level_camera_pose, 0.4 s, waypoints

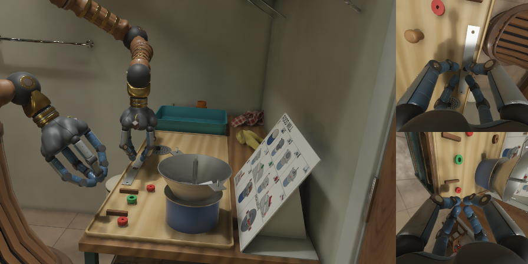R -244 401 807, 62 78 -4, 54 -46 -70, 16, tips 0 -17 178, 18 0 179, 0 18 179, -17 1 179. L -184 462 1120, 1 100 0, -65 0 -76, 30, tips 0 25 179, 24 1 179, 0 -25 179, -25 0 179. Base. Camera 1337, 2 31 95, 100 -6 0
R439600452562578496554454430016t500500500i500500500m500500500r500500500 L454616530501600500435500424030t500500500i500500500m500500500r500500500 B500500500

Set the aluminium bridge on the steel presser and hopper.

Rr499500501 L450624536500600500425500434030
